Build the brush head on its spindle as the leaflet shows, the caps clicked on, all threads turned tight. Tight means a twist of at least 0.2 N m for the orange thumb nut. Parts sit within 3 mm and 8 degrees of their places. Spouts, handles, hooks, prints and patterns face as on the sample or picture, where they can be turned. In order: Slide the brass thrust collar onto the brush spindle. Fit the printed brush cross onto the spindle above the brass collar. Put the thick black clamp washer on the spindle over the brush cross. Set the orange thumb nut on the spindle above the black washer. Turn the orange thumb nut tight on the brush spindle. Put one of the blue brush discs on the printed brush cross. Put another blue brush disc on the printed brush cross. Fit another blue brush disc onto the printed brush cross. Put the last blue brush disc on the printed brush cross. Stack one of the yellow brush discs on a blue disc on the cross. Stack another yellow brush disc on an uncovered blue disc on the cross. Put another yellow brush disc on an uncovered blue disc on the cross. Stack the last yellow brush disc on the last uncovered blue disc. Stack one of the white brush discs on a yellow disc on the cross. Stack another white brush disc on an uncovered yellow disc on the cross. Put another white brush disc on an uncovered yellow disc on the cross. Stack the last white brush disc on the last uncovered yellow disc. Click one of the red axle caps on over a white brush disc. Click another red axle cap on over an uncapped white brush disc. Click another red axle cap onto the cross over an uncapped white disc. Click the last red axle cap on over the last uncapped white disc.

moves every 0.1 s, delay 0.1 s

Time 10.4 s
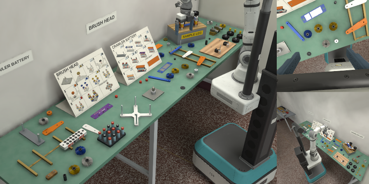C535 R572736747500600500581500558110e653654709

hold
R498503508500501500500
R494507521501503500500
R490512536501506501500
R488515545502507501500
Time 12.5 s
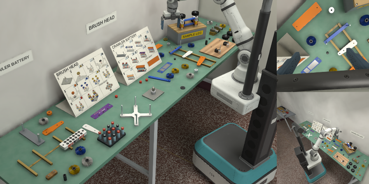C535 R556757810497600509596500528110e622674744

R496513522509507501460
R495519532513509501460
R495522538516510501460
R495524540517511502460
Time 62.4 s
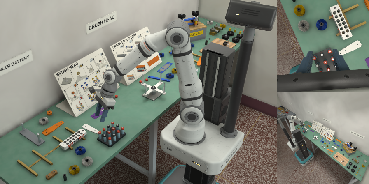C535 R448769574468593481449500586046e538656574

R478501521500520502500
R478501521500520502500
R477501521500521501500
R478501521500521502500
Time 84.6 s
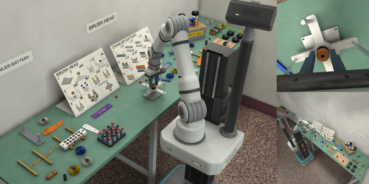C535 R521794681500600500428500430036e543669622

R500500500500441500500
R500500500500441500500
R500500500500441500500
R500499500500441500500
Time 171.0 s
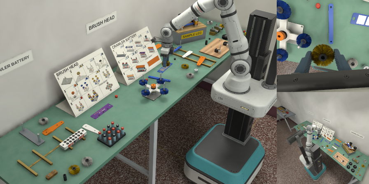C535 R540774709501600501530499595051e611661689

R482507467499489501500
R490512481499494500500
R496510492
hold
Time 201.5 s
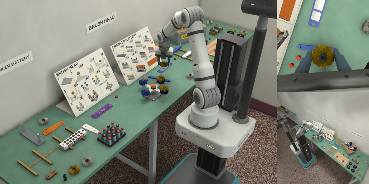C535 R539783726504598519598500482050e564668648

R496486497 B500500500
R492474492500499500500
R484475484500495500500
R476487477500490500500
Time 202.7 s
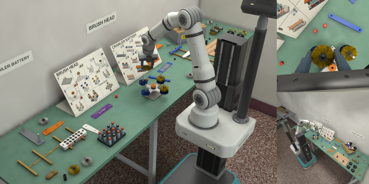C535 R510774699497598520598500518050e558662630

R494509495
R498504498
hold
hold
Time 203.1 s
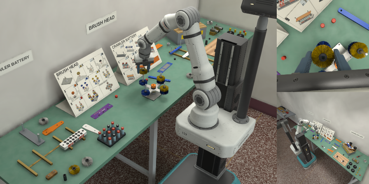C535 R505778695496598520598500522050e556662630

R500504501
R501509500
R501510500
R500507500
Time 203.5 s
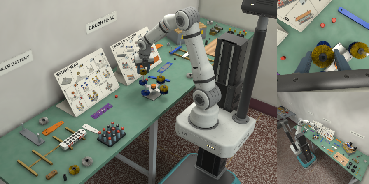C535 R505779695496598519598500522050e555663631

R500504500
hold
hold
R500500500
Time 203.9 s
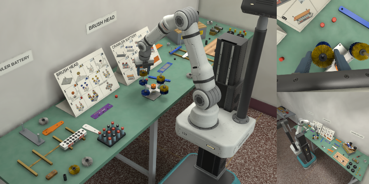C535 R505781695496598520598500522050e554663631

R500502500
R500509500
R500517500
R500521500
R500521500
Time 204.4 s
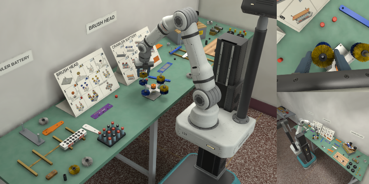C535 R505785695496598520598500522050e553665633

R500517500
R500513500
hold
R500502500
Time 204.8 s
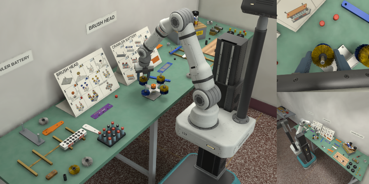C535 R505792695496598519598500522050e550667637

hold
hold
R500500500500500500513
hold
hold
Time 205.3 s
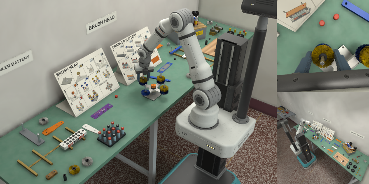C535 R505793695496598520598500522051e549667637

hold
hold
hold
R500491500
R500475500
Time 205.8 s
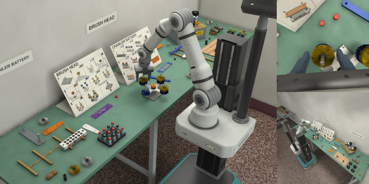C535 R505793695496598519598500522063e549667637

R499458499
R499448496
R494449487
R487457474
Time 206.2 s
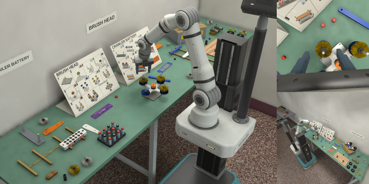C535 R505775694496598520598500522063e556662630

R483472467499496500505
R484487469499490499500
R486498470499486498500
R484504466499484498500
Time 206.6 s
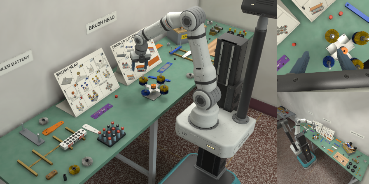C535 R499765682495598519595499531068e560658620

R480507459499483498500
R476508453499484498500
R474509449498484498500
R474509447498484499500
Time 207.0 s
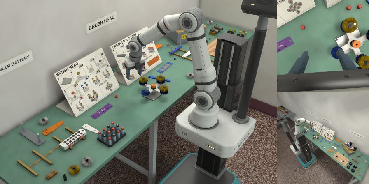C535 R490768664494598516586497551068e558658615

R475509447498484499500
R475509447499485498500
R474509447499485498500
R474509448499484498500
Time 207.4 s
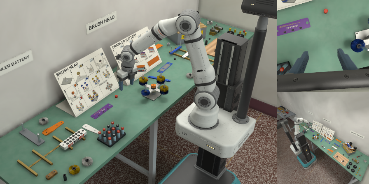C535 R480772643493599514572495569068e554659610

R475509448498484499500
R474509448498485499500
R474509447498485499500
R474509447499484498500
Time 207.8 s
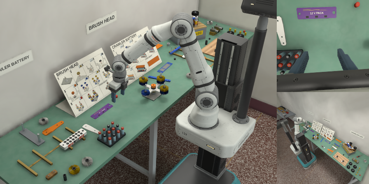C535 R469776622493599510555495583068e546661605

R475509448499484498500
R474509448499484498500
R474508448498485499500
R474508448498485499500
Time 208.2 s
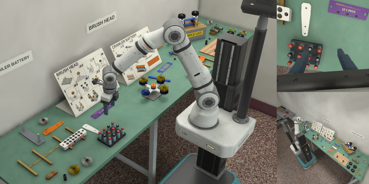C535 R458779601494599508535494594068e536665598

R475508448498484499500
R475509448499484498500
R475509448499485498500
R475509448499485498500
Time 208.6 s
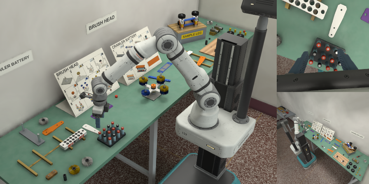C535 R447782579495600505513495599068e527671590

R475509448498484499500
R475509448498484499500
R475509448499485499500
R475508448499485498500
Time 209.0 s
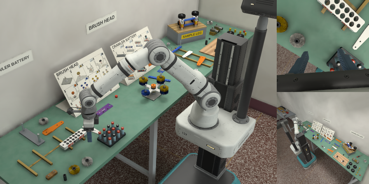C535 R437786558497600503491497600068e517681580

R475508448499484498500
R475509448498484498500
R478510452498485499500
R481511461499487499500
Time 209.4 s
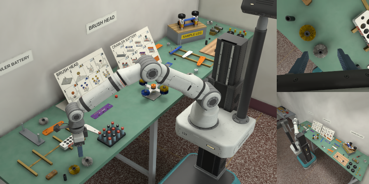C535 R426789537500600501469499595068e507695569

R487515473499491500500
R492524483499496500500
R496523491
hold
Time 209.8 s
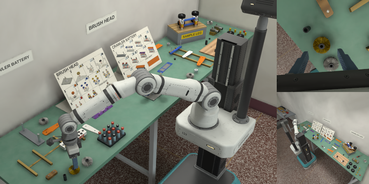C535 R421797527500600500459500591068e502708563

R499502500
hold
R500500501
R500505500
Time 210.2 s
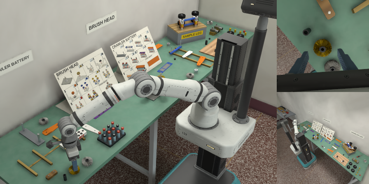C535 R421799526500600500459500591068e501711562

R500513500
R500519499
R500520500
R501517500
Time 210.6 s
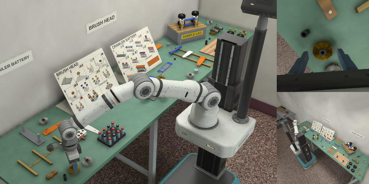C535 R421804526500600500459500591068e500713561

R501514500
R500510500
hold
hold
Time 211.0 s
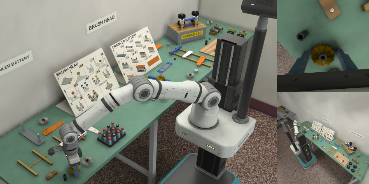C535 R421810526500600500459500591068e499716561

hold
R500500500500500500479
R500500500
hold
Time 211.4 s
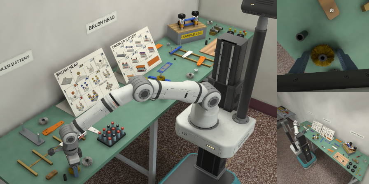C535 R421810526500600500459500591066e499716561

hold
hold
hold
hold
R500500500500500500497
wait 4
R501484501
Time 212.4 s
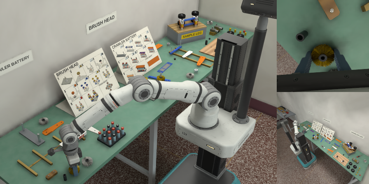C535 R421810526500600500459500591050e499716561

R503468504
R507455512
R512455521
R517463528500504500500
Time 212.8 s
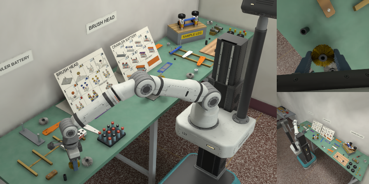C535 R422799528500600500459500591050e501709563

R521473533500509500500
R524481538501512499500
R526484543501512499500
R527486545500511500500
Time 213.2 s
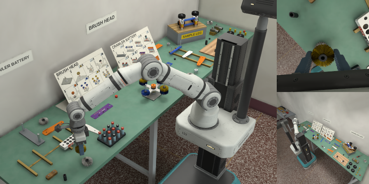C535 R430787541500600500469500595050e509692571

R528486547500511500500
R529486547500511500500
R529485547500511499500
R529485547500511499500
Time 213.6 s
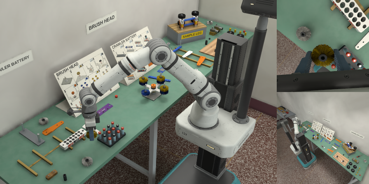C535 R442782560499600500484500599050e520678581

R528486547501511499500
R528487547501510500500
R529488547501510500500
R529490548500511500500
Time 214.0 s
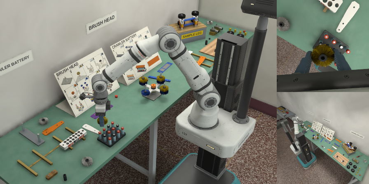C535 R454776578500600500499500600050e531668590

R529492548500511499500
R529494548500511499500
R529495548501511500500
R529496548501511500500
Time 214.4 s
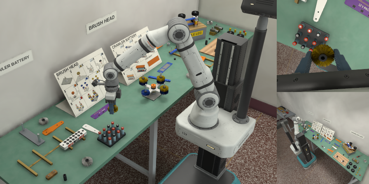C535 R466773598500600499515501599050e542662598

R529497548501510500500
R529499548500510499500
R529501549500511499500
R529502549500511500500
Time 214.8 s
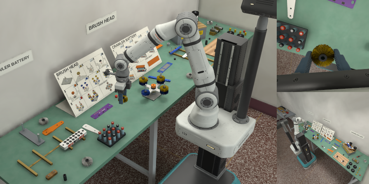C535 R479772617500600500529501596050e552659604

R529503548501511500500
R530502548501511500500
R529502549501511499500
R529502549501511499500
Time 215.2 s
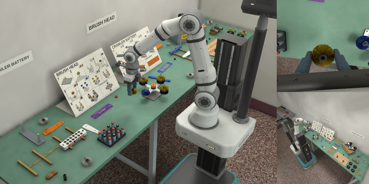C535 R491773637499600499544501590050e558657609

R529503549501511500500
R528503548500511500500
R527503545500510500500
R520508534501507499500
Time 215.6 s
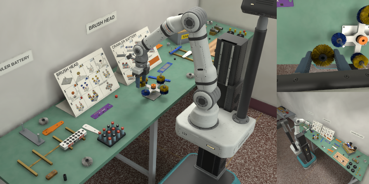C535 R503774656499600499558501581050e561657615

R512513520501504499500
R504511509
hold
hold
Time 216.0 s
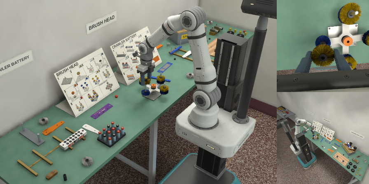C535 R509778666500600499564500577050e560658620

hold
hold
R500500500
R500503500
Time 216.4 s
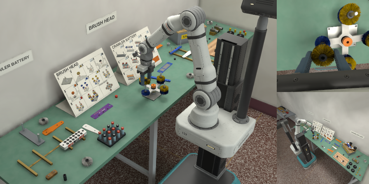C535 R509778666500600500564500577050e560658620

R500507500
R499509500
R499508500
R500505499
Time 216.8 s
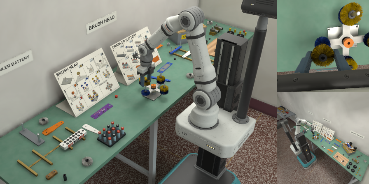C535 R509781666500600500564500577050e559659621

hold
R500501500
hold
hold
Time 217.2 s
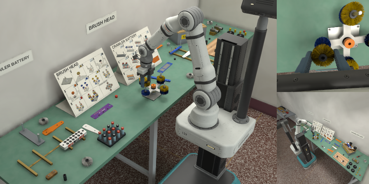C535 R509782666500600500564500577050e558659622

R500508500
R500517500
R500523500
R500521500
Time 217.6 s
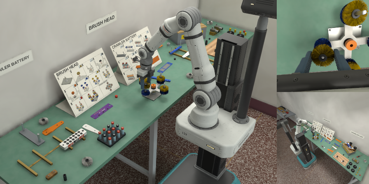C535 R509787666500600500564500577050e556660623

R500517499
R500512500
R500507500
hold
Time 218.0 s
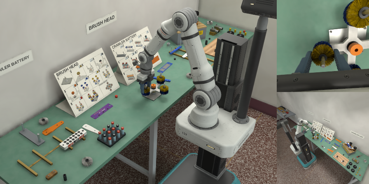C535 R509793666500600500564500577050e552663627

hold
R500500500500500500513
hold
hold
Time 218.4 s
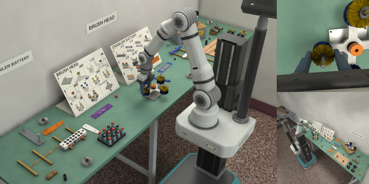C535 R509793666500600500564500577056e552663627

hold
R500497500
R500484500
R500468499
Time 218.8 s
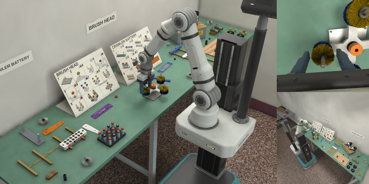C535 R509792666500600500564500577063e552663627

R499454498
R497448494
R490451483
R484461471500499500505
